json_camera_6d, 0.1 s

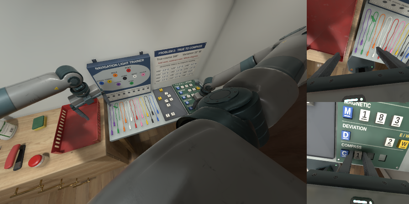R 356 38 857, 0 58 81, 95 -25 18, 33. L -327 52 610, 0 58 81, 74 -55 39, 128. Base. Camera 749, 0 -58 -81
{"right": {"position": [0.356, 0.038, 0.857], "rotation": [-0.312, -0.773, 0.553, 0.950, -0.252, 0.184], "gripper": 0.033}, "left": {"position": [-0.327, 0.052, 0.610], "rotation": [-0.673, -0.600, 0.432, 0.739, -0.546, 0.394], "gripper": 0.128}, "base": [0.000, 0.000, 0.000]}

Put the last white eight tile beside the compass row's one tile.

{"right": {"position": [0.354, 0.029, 0.845], "rotation": [-0.312, -0.773, 0.553, 0.950, -0.252, 0.184], "gripper": 0.033}, "left": {"position": [-0.327, 0.052, 0.610], "rotation": [-0.673, -0.601, 0.431, 0.739, -0.546, 0.394], "gripper": 0.128}, "base": [0.000, 0.000, 0.000]}
